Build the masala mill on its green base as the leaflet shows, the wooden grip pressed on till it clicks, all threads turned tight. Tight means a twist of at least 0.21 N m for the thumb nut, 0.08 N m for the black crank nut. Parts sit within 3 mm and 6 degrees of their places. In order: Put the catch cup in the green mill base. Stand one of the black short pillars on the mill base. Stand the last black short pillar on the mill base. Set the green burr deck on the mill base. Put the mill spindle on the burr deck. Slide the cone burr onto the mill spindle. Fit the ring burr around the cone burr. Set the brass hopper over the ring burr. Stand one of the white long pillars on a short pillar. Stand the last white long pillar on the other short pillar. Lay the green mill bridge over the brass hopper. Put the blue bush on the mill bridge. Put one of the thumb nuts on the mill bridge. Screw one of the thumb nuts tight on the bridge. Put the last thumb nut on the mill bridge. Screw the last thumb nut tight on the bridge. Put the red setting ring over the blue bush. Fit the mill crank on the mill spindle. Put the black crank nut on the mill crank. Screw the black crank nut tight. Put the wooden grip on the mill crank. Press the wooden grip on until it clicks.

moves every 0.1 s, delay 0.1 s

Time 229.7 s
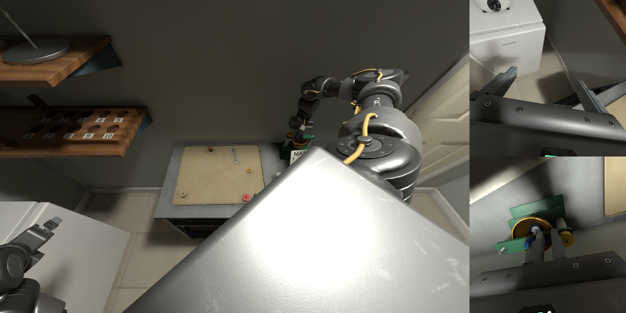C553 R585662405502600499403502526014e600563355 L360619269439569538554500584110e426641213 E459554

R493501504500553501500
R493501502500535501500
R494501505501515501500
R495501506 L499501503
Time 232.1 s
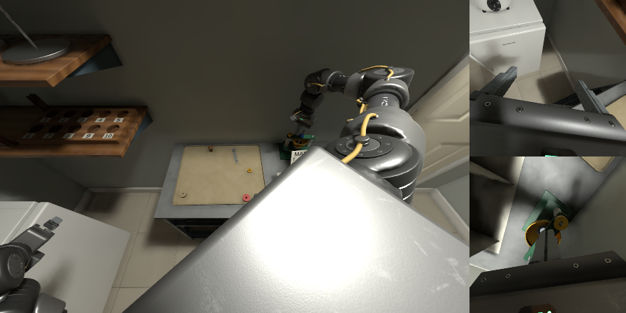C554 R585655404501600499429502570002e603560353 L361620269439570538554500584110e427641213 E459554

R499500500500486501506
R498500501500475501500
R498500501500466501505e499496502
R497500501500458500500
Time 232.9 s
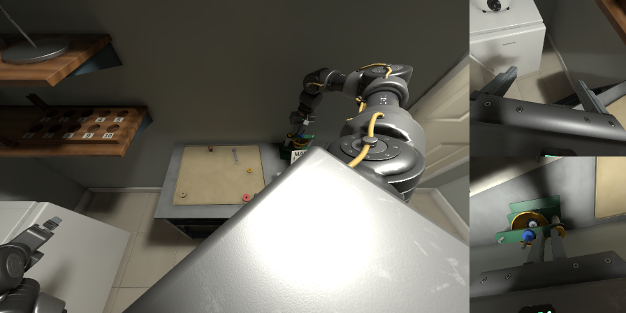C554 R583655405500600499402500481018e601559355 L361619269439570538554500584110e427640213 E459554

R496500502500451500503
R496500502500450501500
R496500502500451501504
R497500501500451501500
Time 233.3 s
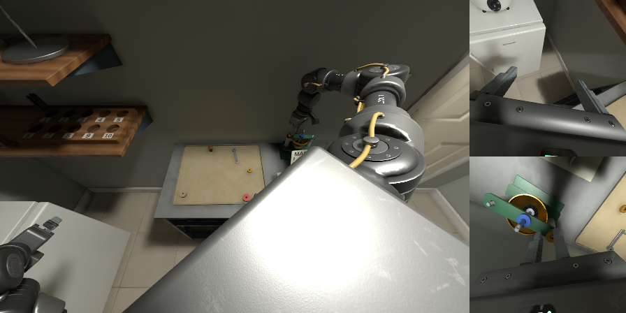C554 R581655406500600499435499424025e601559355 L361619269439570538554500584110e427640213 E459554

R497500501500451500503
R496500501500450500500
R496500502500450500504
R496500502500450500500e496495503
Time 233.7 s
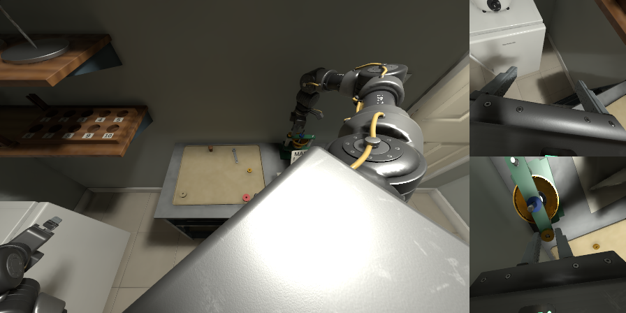C554 R580655406501600499497499400032e599559356 L361619269439570538554500584110e427640213 E459554

R496500502500451501503
R496500501500454501500
R497500501500460500500
R498500501501469500500
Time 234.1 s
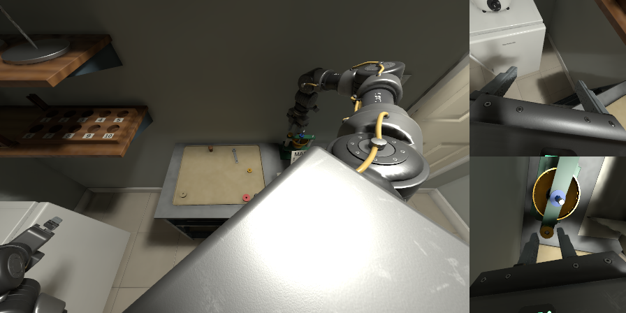C554 R578656407500600499556499417035e598558357 L361620269439570538554500584110e427641213 E459554

R499500501500478500500
R500500500500488500500
hold
hold
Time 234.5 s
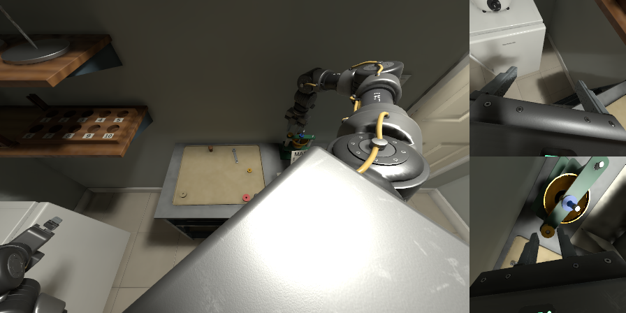C554 R578656407500600500572500431035e598558357 L361620269439570538554500584110e427641213 E459554

hold
R500502500
R500505500
R499510499
R499513499
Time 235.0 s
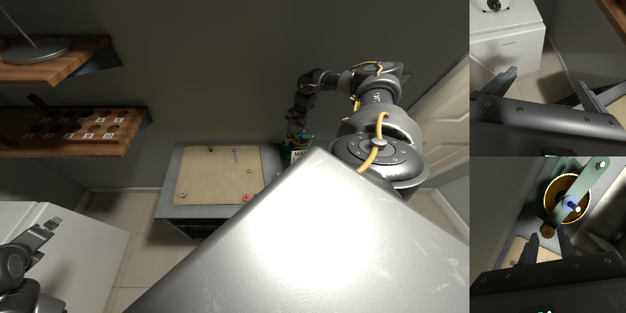C554 R578657407500600500572500430035e597559357 L361620269439570538554500584110e427641213 E459554

R500512500
R500508500
R500504500
hold
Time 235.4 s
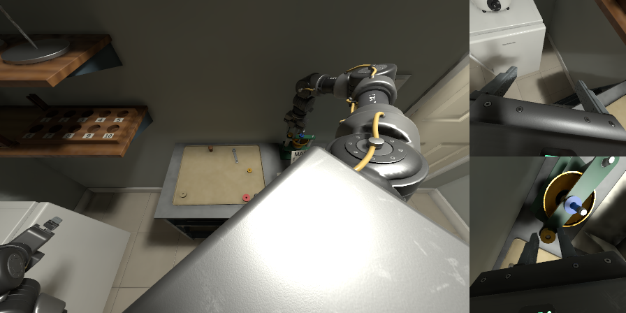C554 R578661407500600500572500430035e596561358 L361620269439570538554500584110e427641213 E459554

hold
R500500499500500500480
hold
R500500500
hold
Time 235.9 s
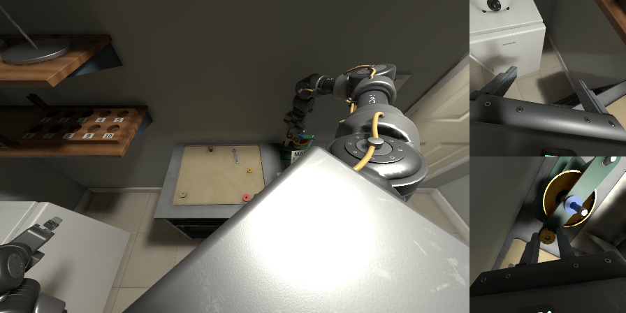C554 R578662407500600500572500430027e596561358 L361620269439570538554500584110e427641213 E459554

R500499500500504500500
R500499500500522500500
R500499500500541500500
R500500500500552500500
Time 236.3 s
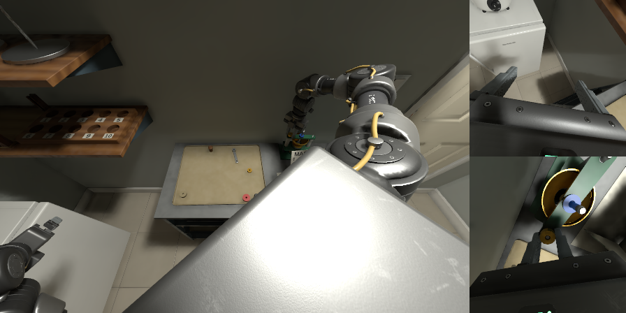C554 R578662407500600500558500418027e596561358 L361620269439570538554500584110e427640213 E459554

R500500500500555500500
R500500500500556500500
R500500500500556499500
R500500500500556499500
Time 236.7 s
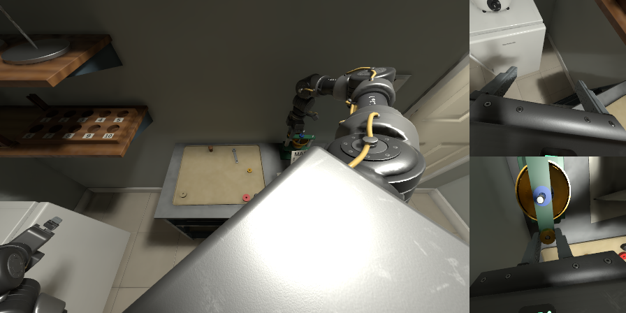C554 R578662407500600500487500401027e597563357 L361620269439570538554500584110e427640213 E459554

R500500499500557499500e500499499
R500500499500557500500
R500500499500557500500
R500500499500556499500
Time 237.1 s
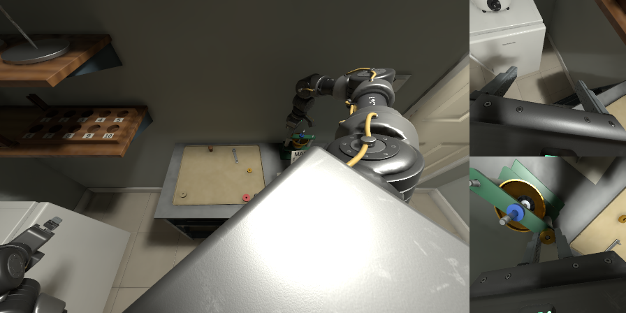C554 R578662407500600499421500438027e597563357 L361620269439570538554500584110e427640213 E459554

R500500499500556499500
R500500499500556499500
R500500499501556499500
R500500499500557499500
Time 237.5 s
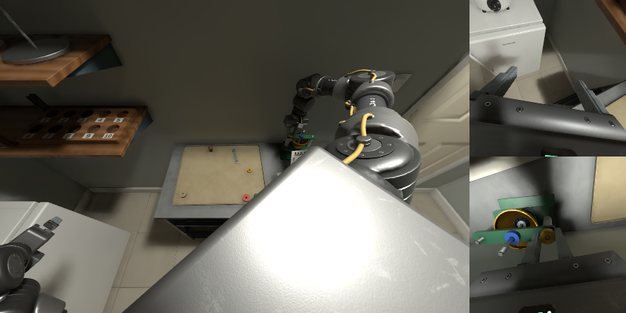C554 R578662407500600499401500510027e597564356 L361620269439570538554500584110e427640213 E459554

R499500499500553500500
R499500499500535500500
hold
hold
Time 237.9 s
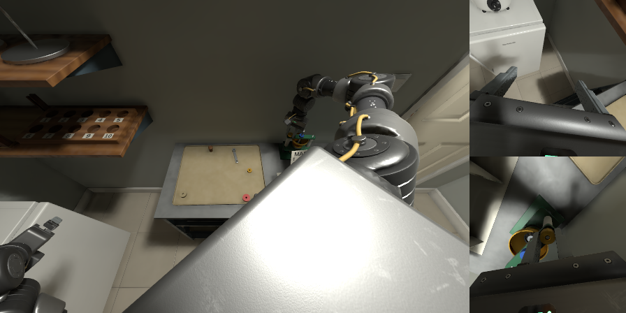C554 R578662407500600500423500564027e597565356 L361619269439570538554500584110e427640213 E459554

R499500499500500500500
hold
R499500499500500500510
R499500499500499500508
hold
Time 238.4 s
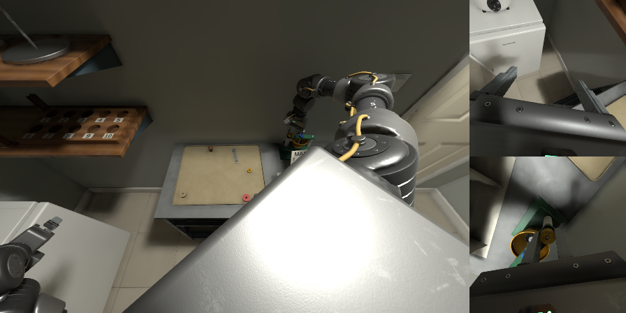C554 R578662407500600500424500565028e597565356 L361620269439570538554500584110e427640213 E459554

hold
R500499500
hold
R500500500500489500500
R500500500500469500500
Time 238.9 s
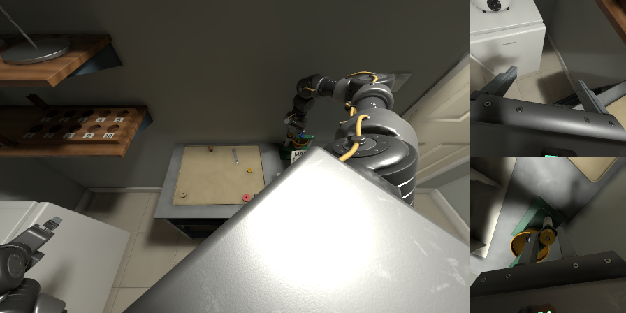C554 R578662407500600500423500564035e597565356 L361620269439570538554500584110e427640213 E459554

R500500500500452500500e498494503
R500499500500445500500
R500499500500445500500
R500500499500444500500
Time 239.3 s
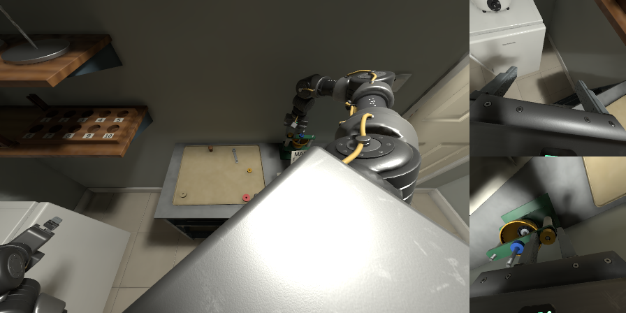C554 R578662407500600500400500506035e597564357 L361620269439570538554500584110e427641213 E459554

R500500499500444500500
R500500500500445500500
R500499500500445500500
R500500500500444500500
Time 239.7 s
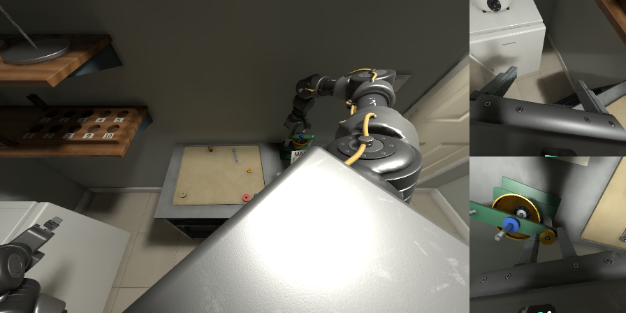C554 R578662407500600500423500436035e597563357 L361620269439570538554500584110e427641213 E459554

R500499500500455500500
R500500500500476500500
R500500500500493500500
R500500500500499500500
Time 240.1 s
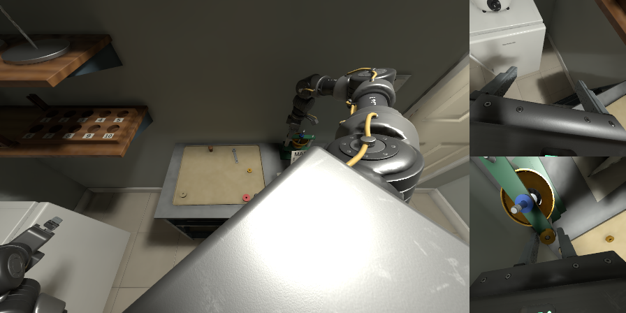C554 R578662407500600500464500407035e597563357 L361620269439570538554500584110e427641213 E459554

R500500500500500500481
hold
hold
hold
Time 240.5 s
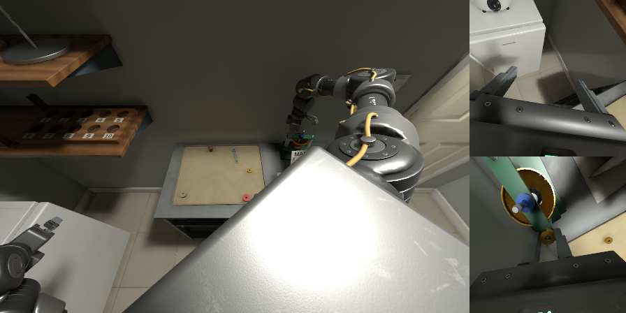C554 R578662407500600500464500407026e597563357 L361620269439570538554500584110e427641213 E459554

R500500500500509500500
R500500500500525500500
R500500500500537500500
R500499500500542500500
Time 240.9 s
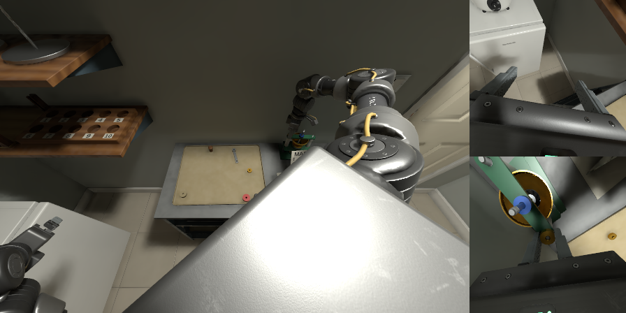C554 R578662407500600500446500416026e597563357 L361620269439570538554500584110e427641213 E459554

R500499500500543500500
R500499500500543500500
R500499500500535500500e500498500
R500499500500518500500
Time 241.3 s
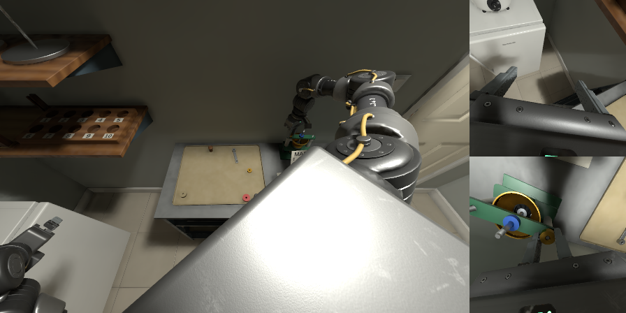C554 R578662407500600500408500460026e597564357 L361620269439570538554500584110e427641213 E459554

hold
hold
R500499500500516500500
R500499500500529500500
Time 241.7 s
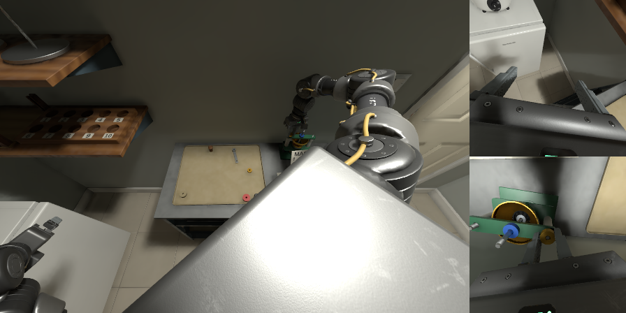C554 R578662407500600500405500470026e597563357 L361619269439570538554500584110e427640213 E459554

R500499500500524500500
R500499500500510500500
hold
hold
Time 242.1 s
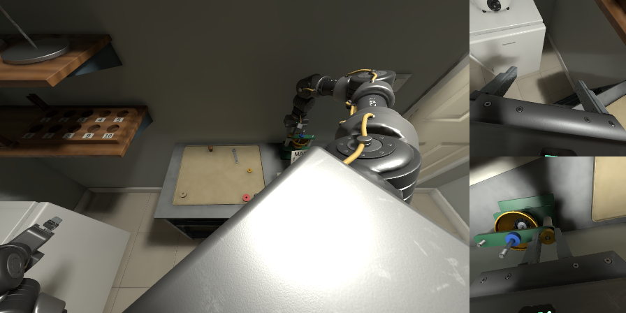C554 R578662407500600500400500496026e597564357 L361619269439570538554500584110e427640213 E459554

R500499500500515500500
R500499500500529500500
R500499500500524500500
R500499500500511500500
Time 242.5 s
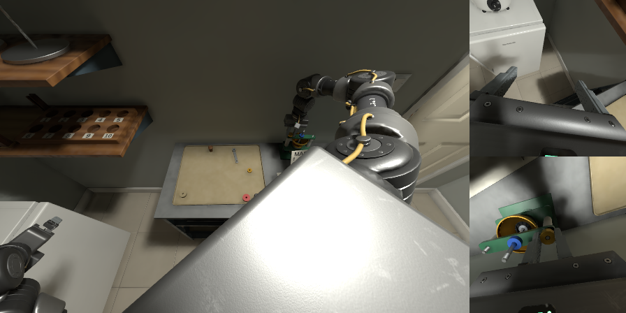C554 R578662407500600499402500519026e597564357 L361619269439570538554500584110e427640213 E459554

hold
hold
hold
hold
R500499500501515500500
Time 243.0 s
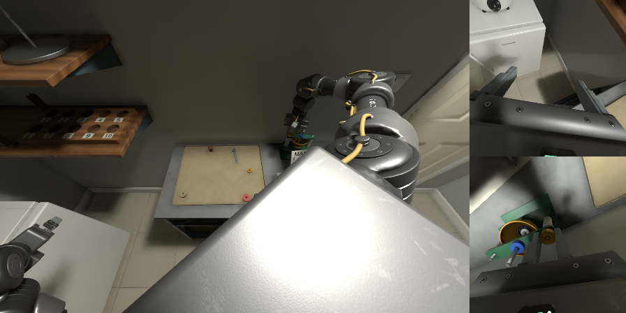C554 R578662407500600499403500524026e597564357 L361619269439570538554500584110e427640213 E459554

R499499500501528500500
R499499500500525500500
R499499500500511500500
hold
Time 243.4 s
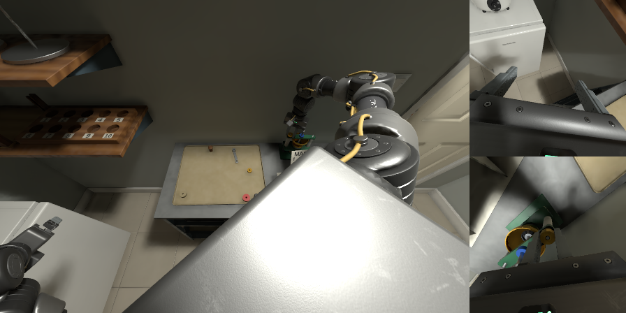C554 R578662407500600500413500550025e597565356 L361619269439570538554500584110e426640213 E459554

hold
R499499499500500500510
R500499499500500500509
hold
hold
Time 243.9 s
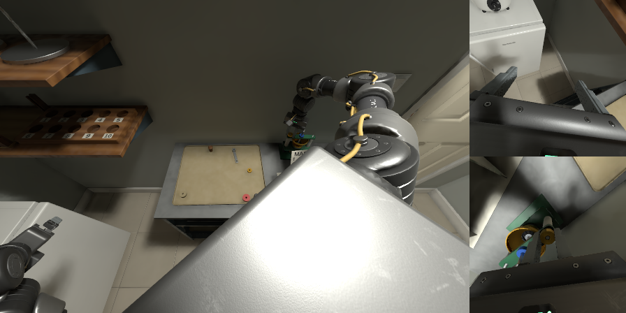C554 R578662407500600500413500550034e597565356 L361619269439570538554500584110e427640213 E459554

R500500500500497500500
R500500500500480500500
R500500500500461500500
R500500500500450500500
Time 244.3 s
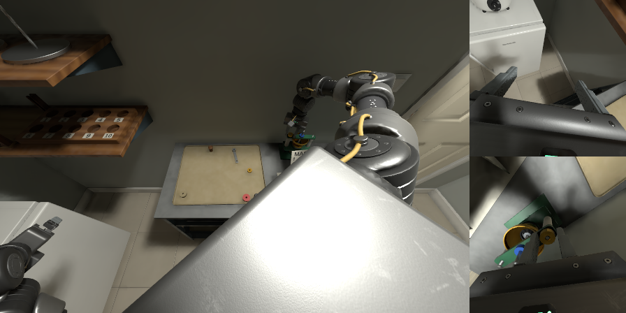C554 R578662407500600500402500518034e597565356 L361619269439570538554500584110e427640213 E459554

R500500500500450500500
R499499500500467500500
R500499500500485500500
R500500499
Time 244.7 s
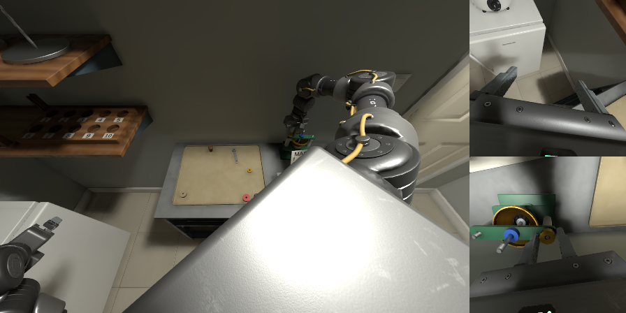C554 R578661407500600500402500479034e597564357 L361619269439570538554500584110e427640213 E459554

R500500499500500500481
R500500500
hold
hold
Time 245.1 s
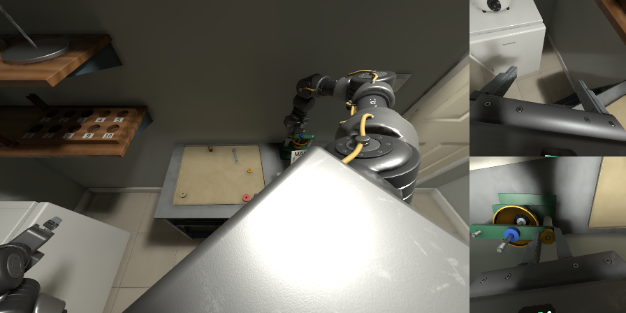C554 R578662407500600500402500479025e597564357 L361619269439570538554500584110e427640213 E459554

R500500500500503500500
R500500500500516500500e500497500
R500500500500528500500
R500500500500523500500
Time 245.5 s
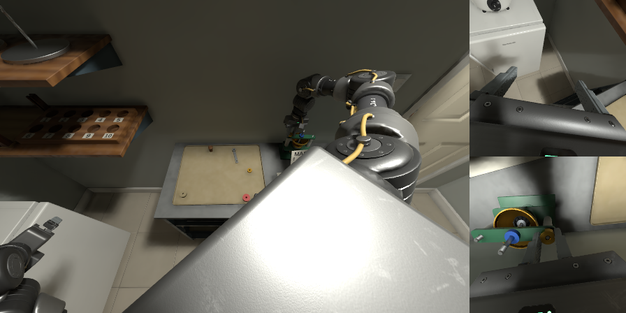C554 R578662407500600500400500498025e597564357 L361619269439570538554500584110e427640213 E459554

hold
R500500500500502500500
hold
hold
R500500500500515500500
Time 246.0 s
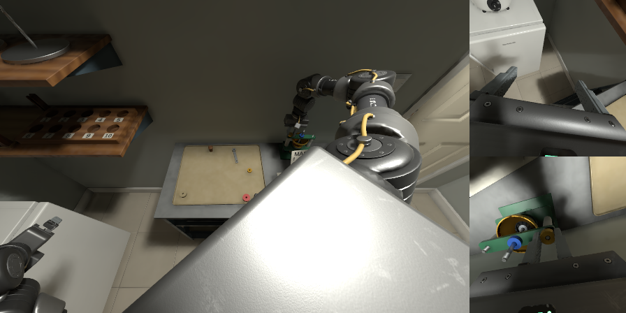C554 R578661407500600500400500509025e597564357 L361619269439570538554500584110e427640213 E459554

R500500500500528500500
R499500500500524500500
R499500500500511500500
hold
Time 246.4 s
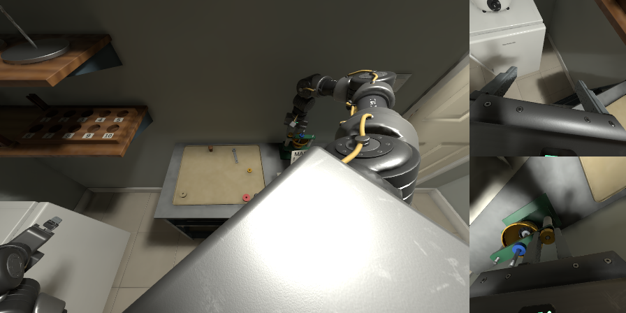C554 R578662407500600500406500534025e597564357 L361619269439570538554500584110e427640213 E459554

hold
R500500500500500500510
hold
hold
hold
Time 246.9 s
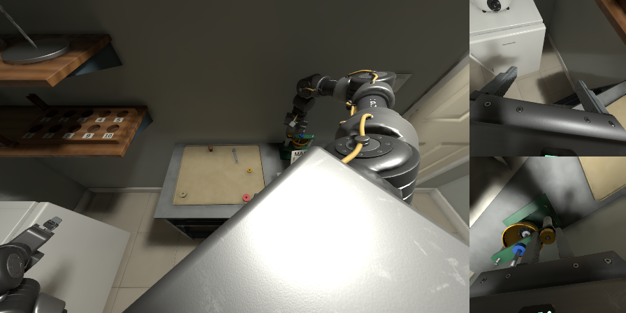C554 R578662407500600500406500535035e597564357 L361619269439570538554500584110e427640213 E459554

R500500499500496500500
R500499499500479500500
R500499500500460500500
R500499500500448500500
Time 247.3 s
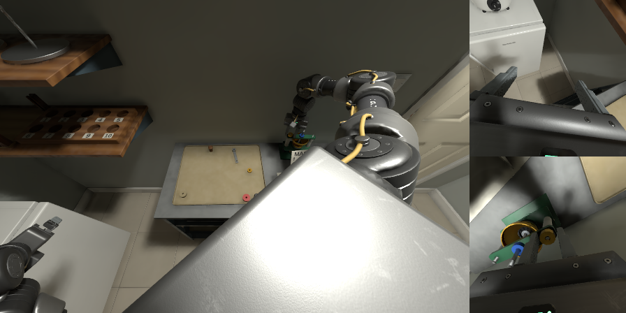C554 R578661407500600500402500518035e597564357 L361619269439570538554500584110e427640213 E459554

R500500500500445500500
R500500500500444500500
R500500500500444500500
R499500500500445500500
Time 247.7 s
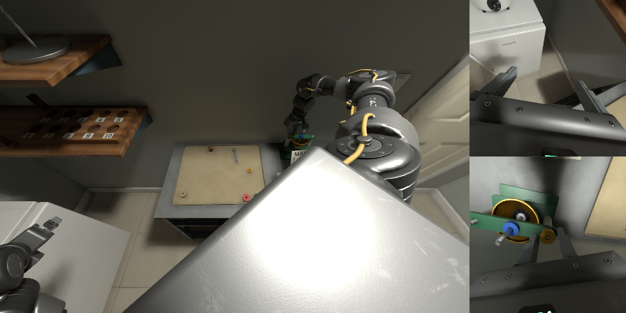C554 R578662407500600500416500446035e597563357 L361619269439570538554500584110e427640213 E459554

R500500499500448500500e499494501
R500500499500466500500
R500499500
R500499500500497500500
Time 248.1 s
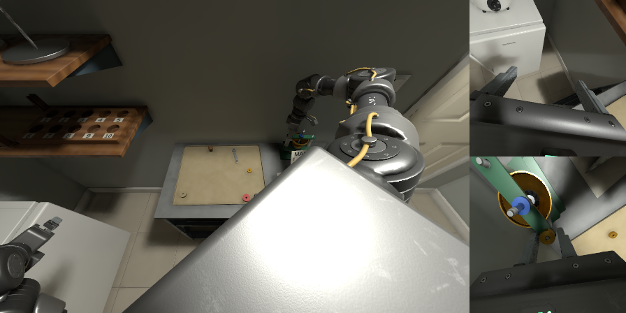C554 R578662407500600500460500409035e597562357 L361620269439569538554500584110e427641213 E459554

R500500500500500500480
R500500500
hold
hold
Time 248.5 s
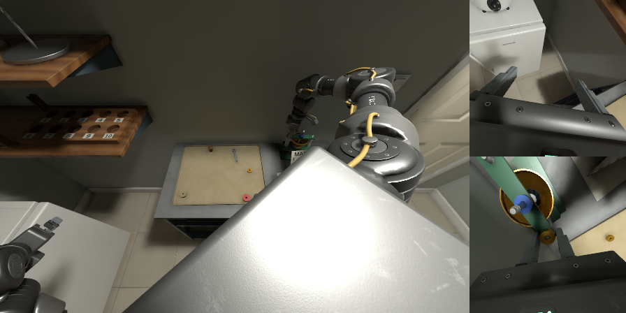C554 R578662407500600500460500408025e596562357 L361620269439570538554500584110e427641213 E459554

R500499500501503500500
R500499500500520500500
R500499500500538500500
R500499500500549500500
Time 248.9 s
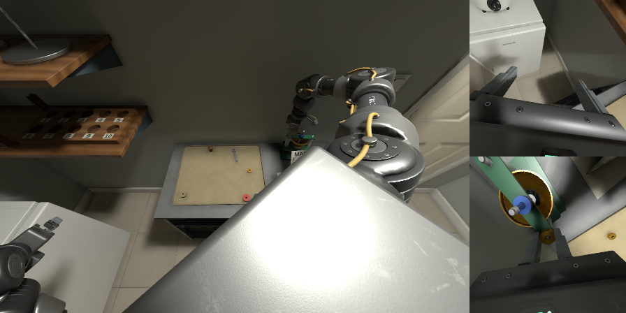C554 R578662407500600500439500421025e597563357 L361620269439570538554500584110e427641213 E459554

R500499500500552500500
R500499499500552500500
R500499499500549500500
R500499499500532500500
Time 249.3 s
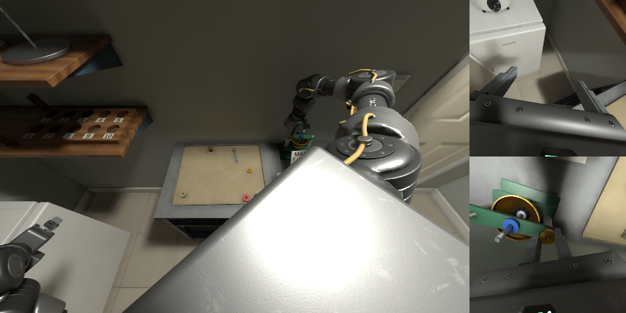C554 R578662407500600500404500471025e597564356 L361620269439570538554500584110e427640213 E459554

hold
R500499499500503500500
hold
hold
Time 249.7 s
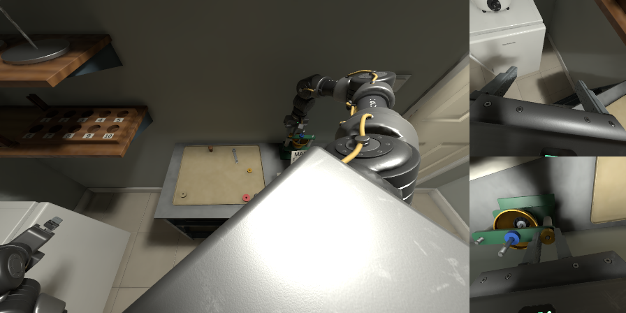C554 R578662407500600500400500491025e597564356 L361620269439570538554500584110e427641213 E459554

R499499499500500500510
hold
hold
hold
hold
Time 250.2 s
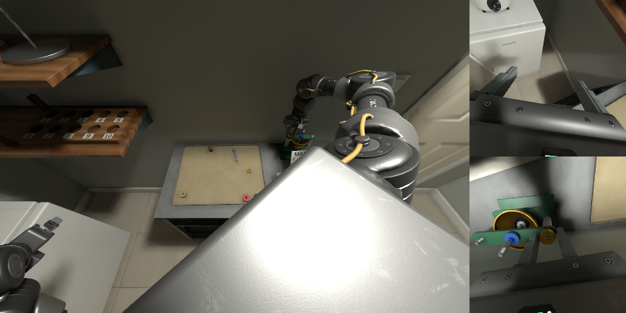C554 R578662407500600500400500491035e597564357 L361620269439570538554500584110e427641213 E459554

hold
R501500501500488500500
R501500500500468500500
R500500500500452500500
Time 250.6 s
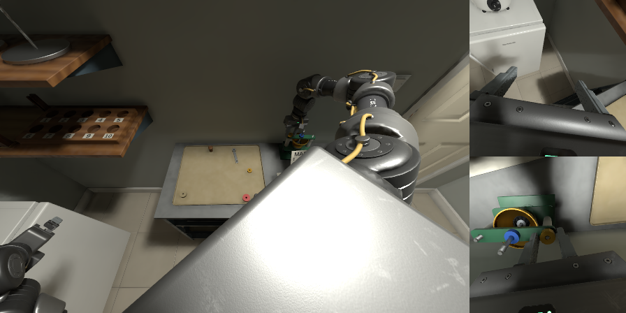C554 R578662407500600500404500473035e597564357 L361620269439570538554500584110e427641213 E459554

R499500500500446500500
R499499500500445500500e499496501
R500500500500445500500
R500500500500445500500
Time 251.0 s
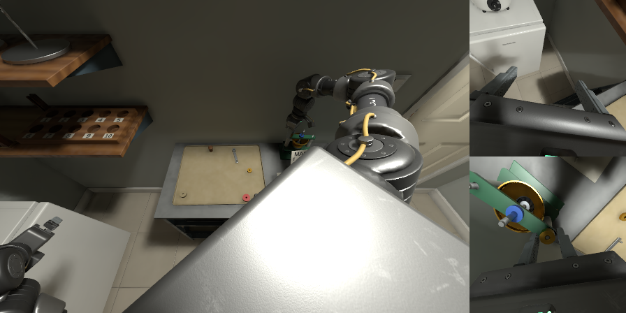C554 R578661407500600500447500415035e597563357 L361619269439570538554500584110e427640213 E459554

R500500500501445500500
R500499500501456500500
R501499499500476500500
hold
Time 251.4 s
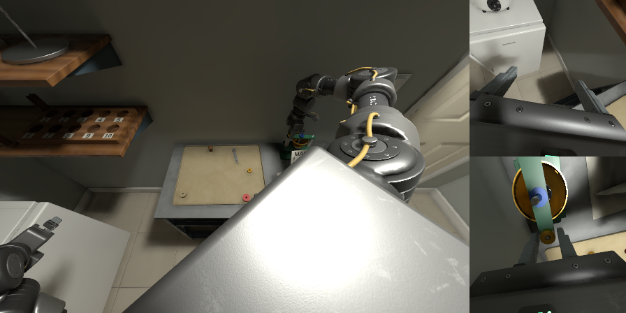C554 R578661407500600500503500400035e597562357 L361619269439570538554500584110e427640213 E459554

hold
R500500500500500500480
R500500500
hold
hold
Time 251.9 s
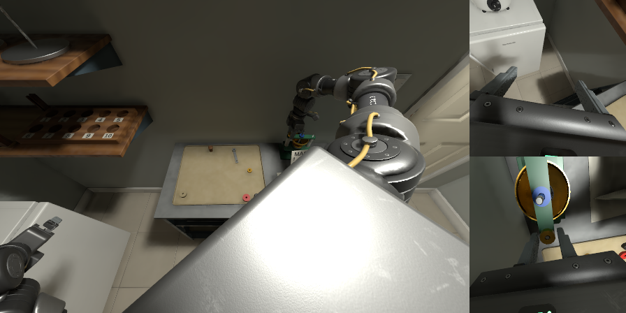C554 R578661407500600500504500400026e597562357 L361619269439570538554500584110e427640213 E459554

hold
hold
R500500500500511500500
R500500500500530500500
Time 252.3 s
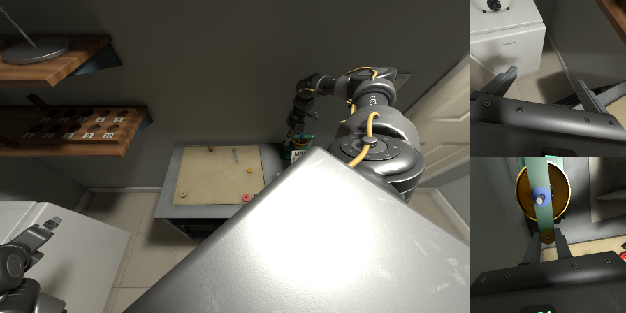C554 R578661407500600500500500400025e597562357 L361619269439570538554500584110e427640213 E459554

R500500500500545500500e499498501
R500500500500551499500
R500500500500551499500
R500500500500552500500
